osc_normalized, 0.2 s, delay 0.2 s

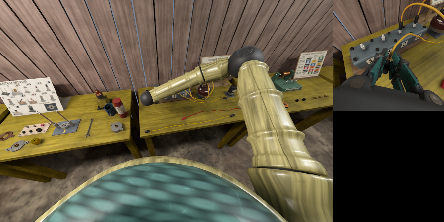R 761 168 955, 79 -12 -60, -35 -90 -27, 16. Base. Camera 126 12 1548, 63 10 -77, 16 -99 0

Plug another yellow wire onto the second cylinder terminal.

[0.119, -0.008, 0.048, -0.085, -0.172, 0.115, 1.00, 0.000, 0.000, 0.000]
